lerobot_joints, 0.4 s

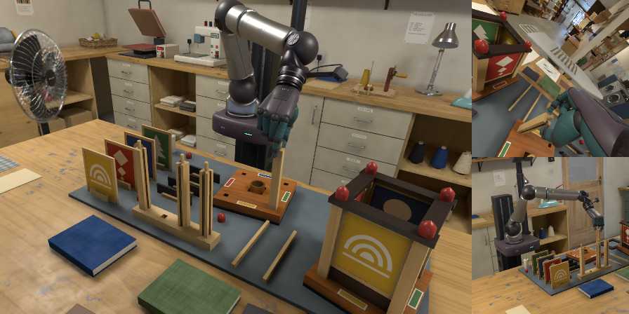R joints -15 38 48 71 -64 63 66, 568 375 203, 4 -2 -100, 100 8 4, 19, tips 16 23 124, 15 71 126, 6 43 66, -10 41 58, -22 40 54. Torso joints 614. Base. Camera 1188 607 493, -79 -44 -44, -50 86 5
{"j1.pos": -14.6, "j2.pos": 38.3, "j3.pos": 47.8, "j4.pos": 70.9, "j5.pos": -64.2, "j6.pos": 63.2, "j7.pos": 65.8, "grip.pos": 20, "thumb_x.pos": 15.6, "thumb_y.pos": 23.2, "thumb_z.pos": 124.4, "index_x.pos": 15.5, "index_y.pos": 71.5, "index_z.pos": 125.9, "middle_x.pos": 6.1, "middle_y.pos": 42.7, "middle_z.pos": 66.0, "ring_x.pos": -10.0, "ring_y.pos": 40.6, "ring_z.pos": 58.3, "little_x.pos": -22.0, "little_y.pos": 40.4, "little_z.pos": 54.1, "t1.pos": 614.4, "forward.pos": 0.0, "left.pos": 0.0, "turn_left.pos": 0.0}

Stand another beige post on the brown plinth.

{"j1.pos": -10.1, "j2.pos": 39.6, "j3.pos": 48.6, "j4.pos": 61.5, "j5.pos": -59.9, "j6.pos": 65.8, "j7.pos": 54.5, "grip.pos": 21, "thumb_x.pos": 14.7, "thumb_y.pos": 21.9, "thumb_z.pos": 124.4, "index_x.pos": 15.5, "index_y.pos": 72.5, "index_z.pos": 125.9, "middle_x.pos": 6.1, "middle_y.pos": 42.9, "middle_z.pos": 72.7, "ring_x.pos": -10.0, "ring_y.pos": 41.6, "ring_z.pos": 64.0, "little_x.pos": -21.0, "little_y.pos": 38.5, "little_z.pos": 57.8, "t1.pos": 614.5, "forward.pos": -0.2, "left.pos": 0.2, "turn_left.pos": 0.0}
